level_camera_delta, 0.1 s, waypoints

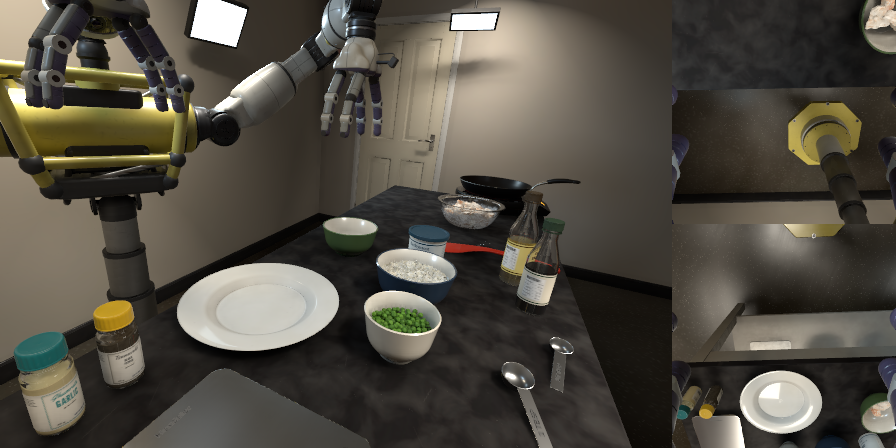R -436 0 684, 0 100 0, 47 0 88, 202, tips 29 -117 235, 29 116 235, -29 116 235, -29 -116 235. L 57 42 1008, 0 100 -1, -48 -1 -88, 202, tips 29 117 235, 29 -117 234, -29 -117 234, -29 117 234. Camera 337, 2 33 95, 100 -6 0

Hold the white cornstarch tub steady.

R500500500 L510500506498500501500
